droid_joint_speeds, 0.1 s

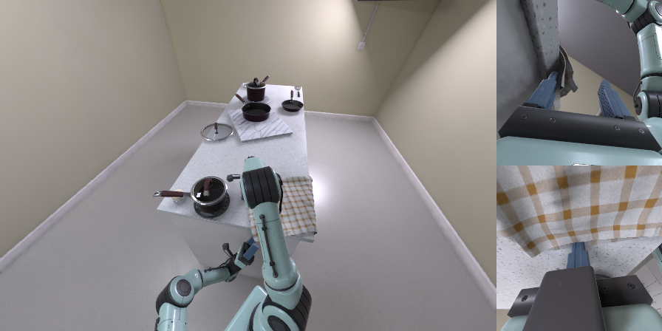R joints -8 27 -55 97 25 53 70, 357 -420 916, 10 15 -98, -81 58 0, 0. L joints -20 107 19 75 -93 -101 -130, 178 -300 890, -18 -62 76, -43 75 50, 70. Torso joints 332. Camera 10 -61 1623, 48 -54 -69, -75 -67 0

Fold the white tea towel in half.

[0.00, 0.00, 0.00, 0.00, 0.00, 0.00, 0.00, 1.00, 0.06, -0.13, 0.00, 0.33, 0.15, 0.16, -0.01, 0.25, 0.000]
